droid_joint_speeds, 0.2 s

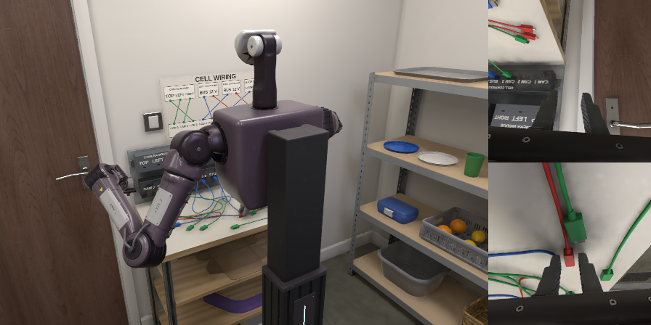R joints 70 51 -107 99 -39 9 38, 414 -117 22, -5 53 -85, -100 -8 0, 23. L joints -14 32 35 120 -71 -30 60, 488 368 209, 74 -18 -64, 23 97 0, 31. Torso joints 786. Base. Camera -787 538 792, 82 -45 -36, -49 -87 -2

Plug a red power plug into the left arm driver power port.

[-0.02, -0.02, 0.00, -0.01, 0.02, -0.01, 0.00, 0.79, 0.00, 0.00, 0.00, 0.00, 0.00, 0.00, 0.00, 0.72, 0.000, 0.000, 0.000, 0.00]
